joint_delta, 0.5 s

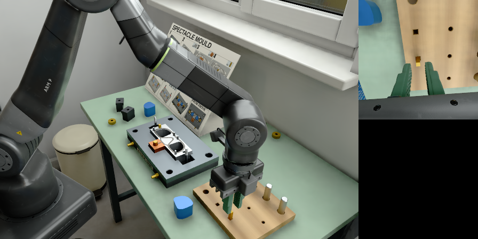R joints 57 43 83 0 54 -123, 288 -471 61, 0 0 -100, 91 -41 0, 21. Torso joints 355. Camera -166 -630 611, 69 47 -56, 56 -83 0

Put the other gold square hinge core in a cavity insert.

R500520508500472501500
